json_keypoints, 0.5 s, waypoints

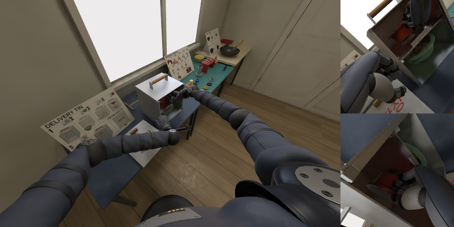R 769 -182 214, 72 69 0, 0 0 -100, 0, tips 16 42 124, 25 57 126, 6 57 126, -10 43 56, -22 42 51. L 557 -101 144, 43 4 -90, -90 -9 -43, 22, tips 15 -28 124, 21 -66 125, 4 -65 125, -13 -65 121, -27 -67 109. Base. Head -16 48. Camera 127 -22 733, 64 -18 -74, -28 -96 0
{"right": {"points": [681.9, -265.3, 213.7, 768.6, -182.4, 224.0, 768.7, -182.4, 204.0], "thumb": [15.7, 42.3, 123.8], "index": [25.2, 56.8, 125.7], "middle": [5.8, 57.0, 125.5], "ring": [-10.0, 43.2, 55.7], "little": [-21.8, 41.6, 50.5]}, "left": {"points": [506.0, -106.3, 252.5, 538.2, -103.0, 135.0, 576.3, -99.2, 153.3], "thumb": [15.4, -27.8, 124.3], "index": [21.1, -65.6, 125.5], "middle": [3.6, -65.0, 125.2], "ring": [-12.7, -65.5, 121.4], "little": [-27.2, -67.4, 109.4]}, "base": [0.0, 0.0, 0.000], "head": [-0.279, 0.839]}

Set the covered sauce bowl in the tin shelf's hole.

{"right": {"points": [682.6, -265.9, 209.7, 769.6, -182.7, 212.3, 768.8, -183.7, 192.4], "thumb": [20.1, 74.9, 105.9], "index": [22.0, 44.2, 120.8], "middle": [5.5, 44.1, 119.3], "ring": [-10.1, 43.5, 55.5], "little": [-21.3, 41.2, 51.4]}, "left": {"points": [505.5, -106.2, 252.8, 537.7, -102.9, 135.3, 576.0, -99.1, 153.6], "thumb": [15.5, -27.7, 124.5], "middle": [3.6, -65.0, 125.1], "ring": [-12.8, -65.0, 120.9], "little": [-27.1, -67.4, 109.4]}, "base": [-0.1, 0.0, 0.000], "head": [-0.278, 0.839]}
